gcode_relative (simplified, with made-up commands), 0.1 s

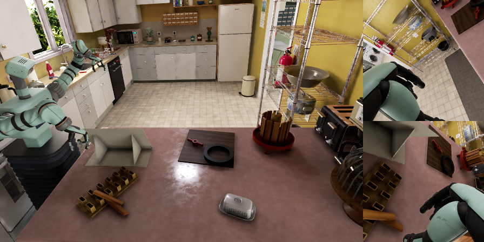R 561 -430 334, -2 -32 -95, 75 62 -22, 26, tips 13 13 105, 13 65 105, 5 37 62. L 358 348 456, 0 1 -100, -96 -29 0, 39, tips 13 -4 105, 13 -75 105, 5 -36 62. Base. Camera 1085 -1150 879, -9 86 -50, 100 7 -5

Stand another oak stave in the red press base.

T1 G91 G1 X0.0 Y0.0 Z0.0 A0.0 B0.0 C0.0 S25.4
T2 G91 G1 X0.3 Y0.2 Z-0.1
M100 (base) 0.2 -23.1 0.0
